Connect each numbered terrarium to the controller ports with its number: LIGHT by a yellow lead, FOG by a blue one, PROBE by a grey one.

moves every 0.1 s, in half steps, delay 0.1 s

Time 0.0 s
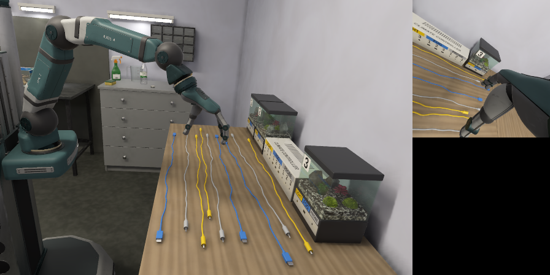C521 R504569432500600500594500466096t515488623i521606624m504606625e393509468

hold
Rm500498500
Ri498500500m500481499
Ri496500500m500456485
Ri495500500m501444462
Ri496500500m502456456
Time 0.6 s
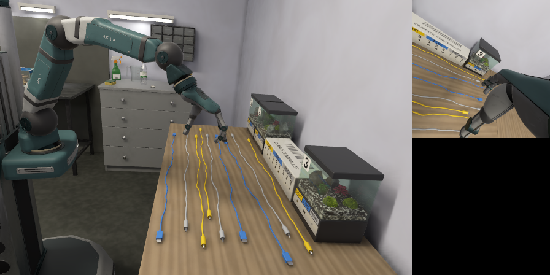C521 R504569432500600500594500466087t515488623i519605624m504575619e393509468

Rm502480467
Rm501495485
Rm501498493
Rt500501501i500498501m500500495
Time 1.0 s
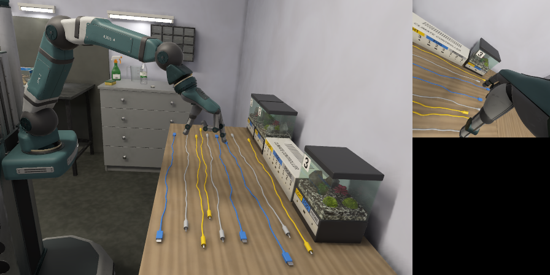C521 R504569432500600500594500466072t515488623i516605624m506544579e393509468

R493504507t500511502i500484500
R480512517500498500500t500512502
R460522532500496502500t500514501
R440534551500494502500i500490487
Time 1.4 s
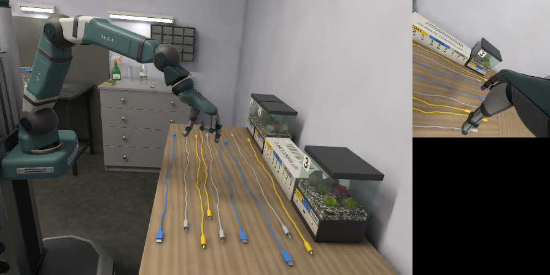C521 R501571434500600500594500467055t515497625i516590625m506544575e391508469

R426544563500494502500i500488484
R417548570500492502500t500501497i501489485
R415550572501490504500t500505493i501491493
R413550575503490504500t500510485i501490498
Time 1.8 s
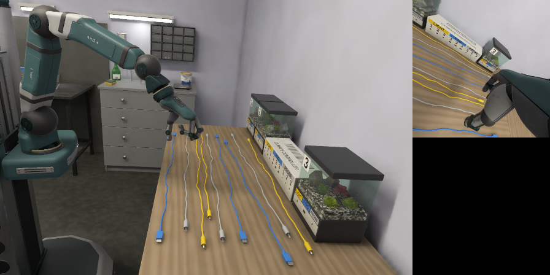C521 R485580448499600500596501472041t515504624i516577608m506544574e378502475

R415550574503490504500t500511484i500495500
R415550574501488504500t501510487i501495500
R416552576501486504500t501509494i500497500
R416552576501486504500t501510498
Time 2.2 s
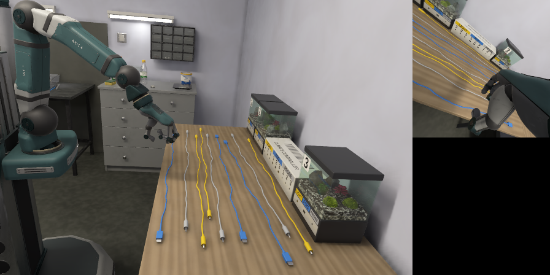C521 R466591463497600500598503481024t516517607i517569608m506544574e363500480

R417548574503486504500t500503499i500497499
R423546569501484504500t501509497i502490495m500500497
R437538557500486502500t500502500i500499500m500499500
R459526540500490502500t501502501m500500501
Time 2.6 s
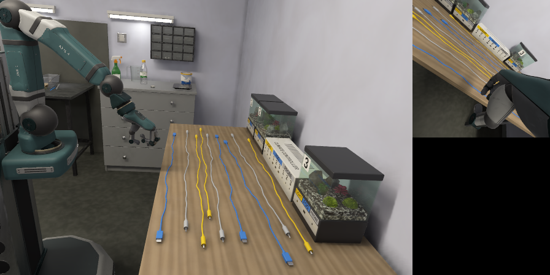C521 R449602477495600500600505492012t517526605i518562605m506544573e350500482

R479512525t500500501i500501501m500500501
R492504513502498502500i499502501m500500501
Rt500501500i500501500
hold
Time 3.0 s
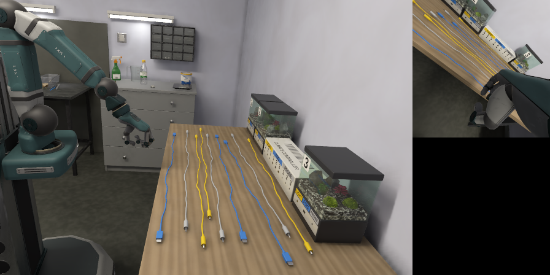C521 R444604481495600500600505495012t517527606i518565607m506543574e346500482

hold
hold
R500494500
R500486500e500486500
R500476500e502472500
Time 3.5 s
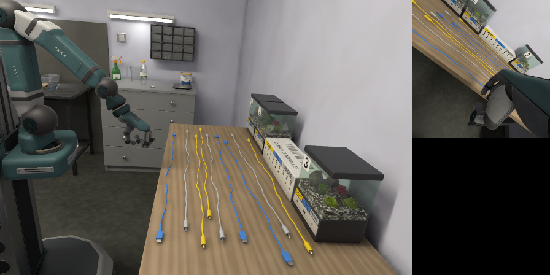C521 R444603481495600500600505495012t517528606i518566607m506543575e346500482

R500468500e504462499
R500460500e500460500
R500450500e494458501
R500448500e492458501
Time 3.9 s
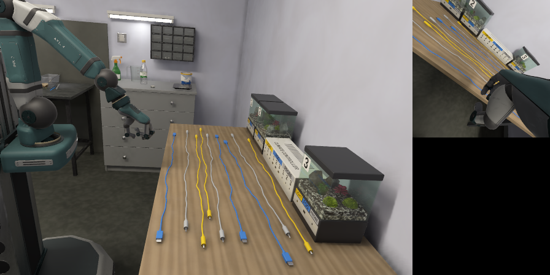C521 R444595482495600500600505495012t517528606i518566607m506543575e346493482

R500454500e498458500
R500456500e498458500
R500460500e500458500
R500460498e500458500
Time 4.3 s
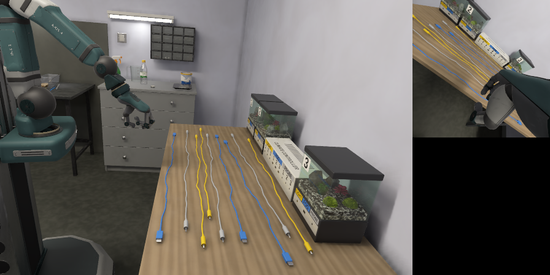C521 R444585482494600500600506495012t517528606i518566607m506543575e345484482

R502458498e500458500
R502458500e500458500
R500460500e502458500
R500460500e500458500
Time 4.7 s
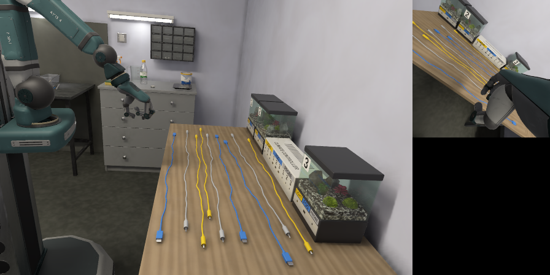C521 R445576481495600500600505495012t517528606i518566607m506543575e345475482

R500460500e500458500
R500458500e498458500
R500456500e498458500
R500458500e500458500
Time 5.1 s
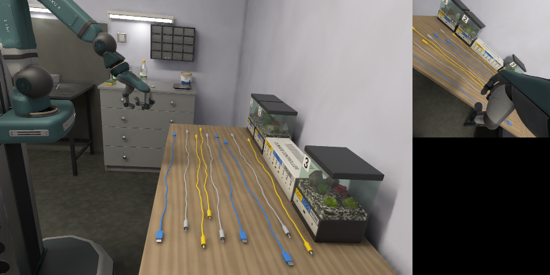C521 R445567481495600500600506495012t517528606i518566607m506543575e345466482

R500460500e502458500
R500460500e502458500
R500458500e500458500
R500456500e498458500
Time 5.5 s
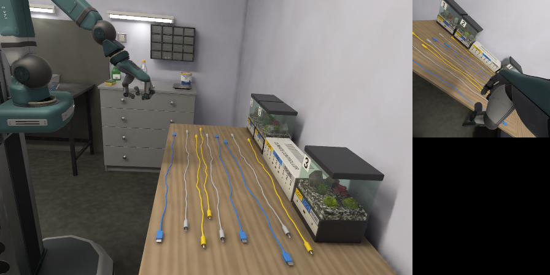C521 R445559482494600500600506495012t517528606i518566607m506543575e345457482

R500458500e500458500
R500460500e502458500
R500460500e500458500
R500462498e502458500
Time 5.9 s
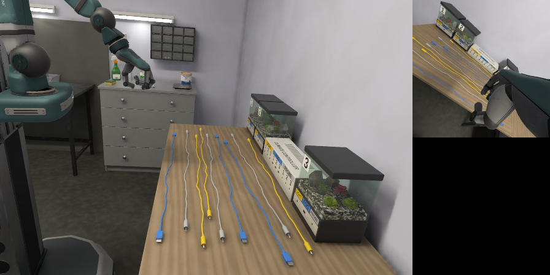C521 R445550482495600500600505495012t517528606i518566607m506543575e345448482

R500468498e506458499
R500478500e508464499
R500488500e504480499
R500496500
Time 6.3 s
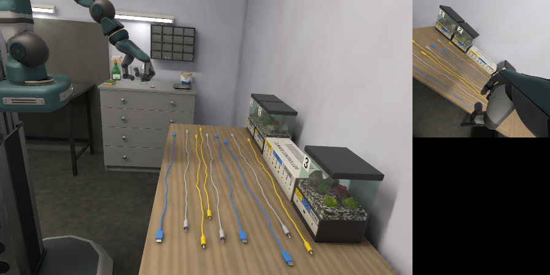C521 R445544481495600500600506495012t517528606i518566607m506543575e346440482

hold
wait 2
B504500499
B517500495
B533500491
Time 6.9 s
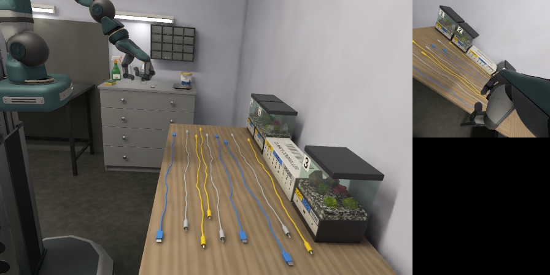C521 R445543481495600500600505495012t517528606i518566607m506543575e346439482

B545499487
B549499486
B543499488
B530500493
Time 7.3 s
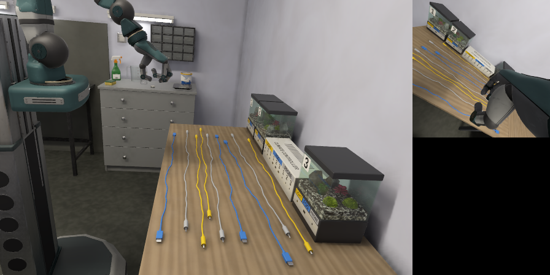C521 R462544482494600501599506492012t517528606i518566607m506543575e363439486

B514500498
B509500509
B517500524
R502500502 B531501542
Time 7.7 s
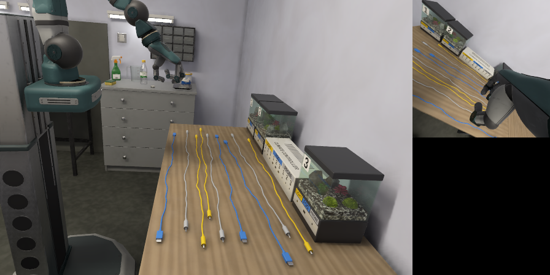C521 R470543483495600501599505491012t517528606i518566607m506543575e372439488

B541502556
R504502503498498500500 B548503565
B551503568
R500500500500500500500 B549503565
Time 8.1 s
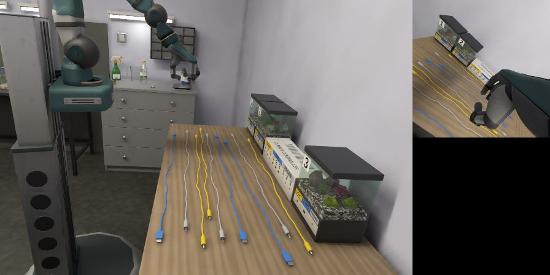C521 R484543504495600500600505507012t517528606i518566607m506543575e386439493

B543502558
B535502546
B524501532
B511501514
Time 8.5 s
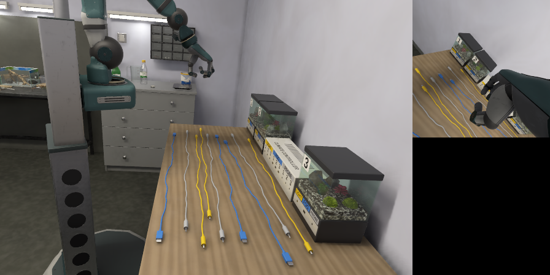C521 R497544529495600499597506524012t517528606i518566607m506543575e403439502

hold
R497498495
hold
hold
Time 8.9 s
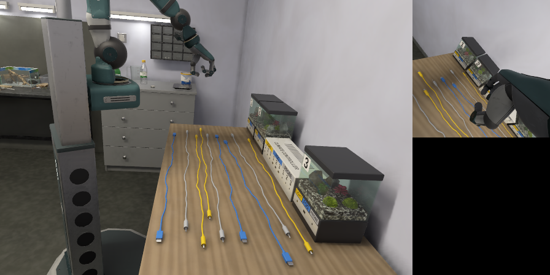C521 R498543533495600498596505527012t517528606i518566607m506543575e405439503

B500500500 E500501
E498516
E494543
E491570
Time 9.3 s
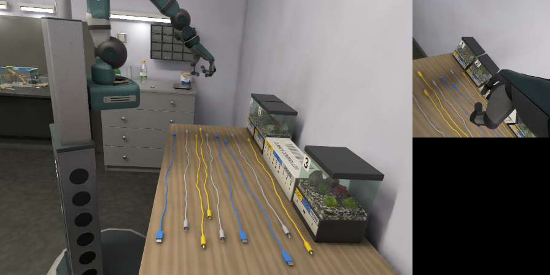C521 R499543533495600498596505527012t517528606i518566607m506543575e405439503

E489583
E490573
E493547
hold
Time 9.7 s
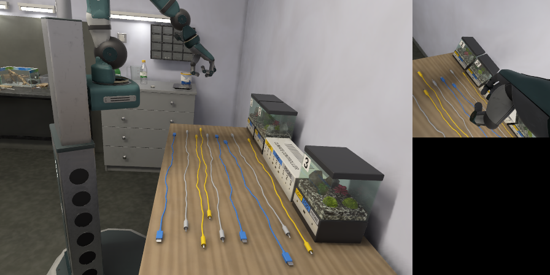C521 R499543533495600498596505527012t517528606i518566607m506543575e405439503

hold
hold
hold
hold
hold
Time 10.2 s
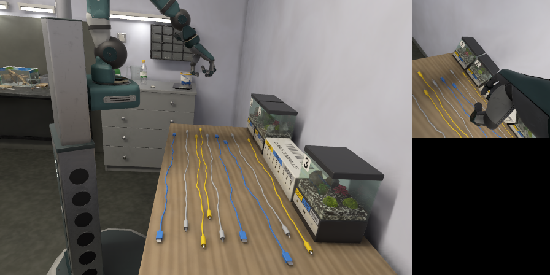C521 R499543533495600498596505527012t517528606i518566607m506543575e405439503

R507512511504502498500
R517526524508506497500
R529550542517512496500
R537570559525518495500
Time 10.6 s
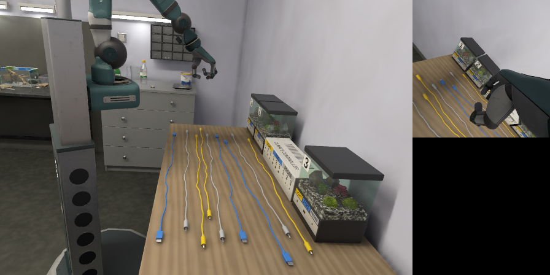C521 R501547536496600503597503524012t517528606i518566607m506543575e409439504

R538586569531522496500
R538592573533522494500
R535594575535522494500
R535594577539524497500
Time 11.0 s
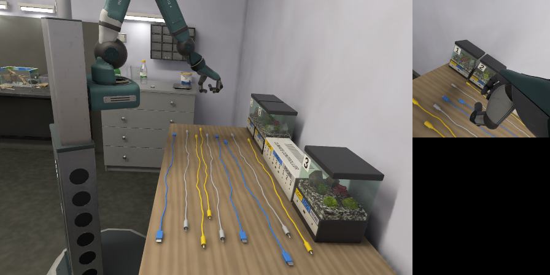C521 R510565551501597524600497508012t517528606i518566607m506543575e433441513

R537594577538524499500
R539594575538522499500
R538592573538520499500
R534584567536518500500
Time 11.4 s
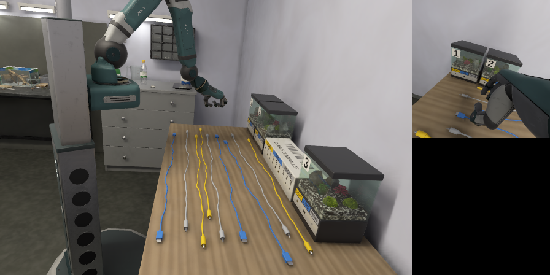C521 R518585568508587549600496491012t517528606i518566607m506543575e460455529

R526562549528514501500
R516540532518508500500
R508518515510504499500
R503506504
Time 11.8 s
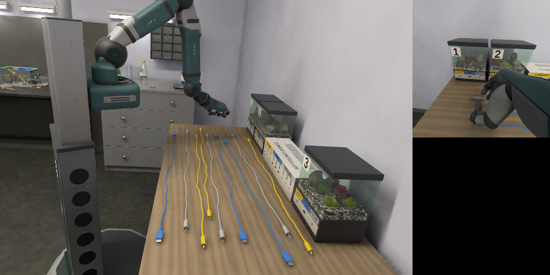C521 R523596578512577563598500482012t517528606i518566607m506543575e473471539

R502502500
hold
hold
R499504490498500502500t500498500i500502500
R497510475494500501500
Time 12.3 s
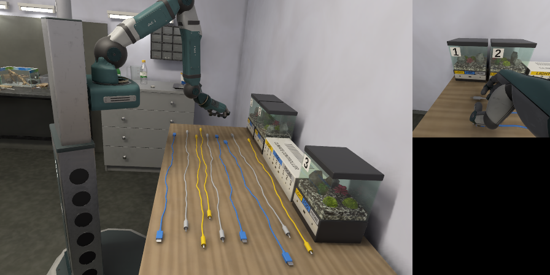C521 R523597579512576563598500482012t517528606i518566607m506543575e474472540

R497518455488500501500
R497524439484500502500
R496528433481500504500
R494528433481500506500
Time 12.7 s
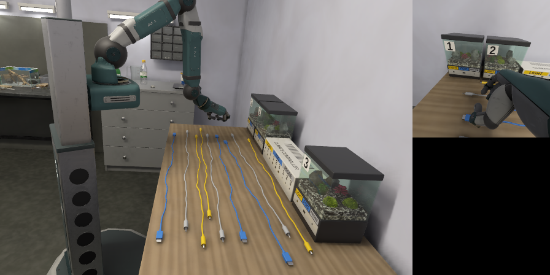C521 R523601570512581557598499481015t517526606i518568607m506543575e476473537

R496522449485500504500
R498514468490500503500
R500508482
hold
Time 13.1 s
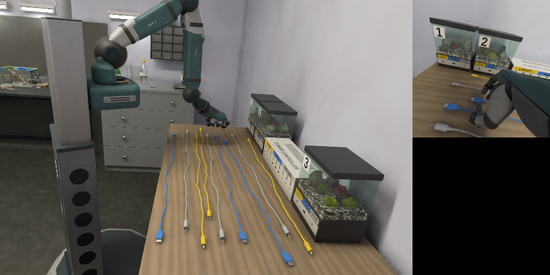C521 R521605559509587548598500482015t517526606i518568607m506543575e479474532

hold
hold
R504512497502504500500t500498500i500502500
R511526493506508499500
